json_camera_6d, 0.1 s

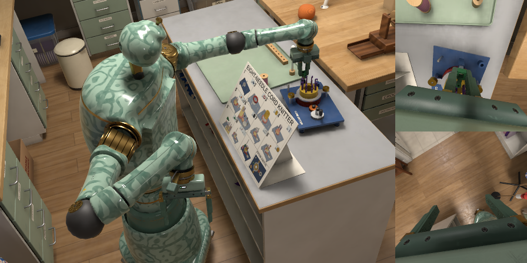R -26 239 1164, 11 95 31, -99 9 7, 110. L 457 -256 1830, 12 73 68, 98 -18 1, 19. Base. Camera 1241, -12 -73 -68
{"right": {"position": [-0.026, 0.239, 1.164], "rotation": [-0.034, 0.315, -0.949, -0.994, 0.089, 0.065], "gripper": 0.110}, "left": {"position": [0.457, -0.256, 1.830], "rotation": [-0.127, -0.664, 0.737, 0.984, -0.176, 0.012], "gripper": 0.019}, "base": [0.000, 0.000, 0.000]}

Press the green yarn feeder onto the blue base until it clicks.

{"right": {"position": [-0.026, 0.239, 1.165], "rotation": [-0.034, 0.315, -0.949, -0.994, 0.089, 0.065], "gripper": 0.110}, "left": {"position": [0.457, -0.254, 1.833], "rotation": [-0.136, -0.662, 0.737, 0.983, -0.181, 0.018], "gripper": 0.010}, "base": [0.000, 0.000, 0.000]}
